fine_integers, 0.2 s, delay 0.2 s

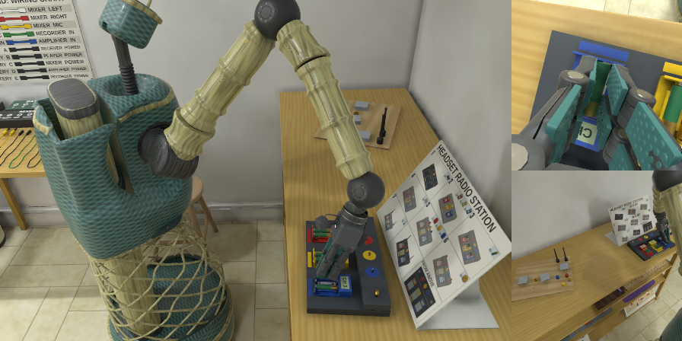R 231 -760 77, -42 2 -91, 60 75 -26, 13. Base. Camera -296 -1299 901, 43 70 -57, 83 -55 -5
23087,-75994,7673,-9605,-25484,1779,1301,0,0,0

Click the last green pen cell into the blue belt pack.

23128,-76012,5964,-9600,-25478,1779,800,0,0,1
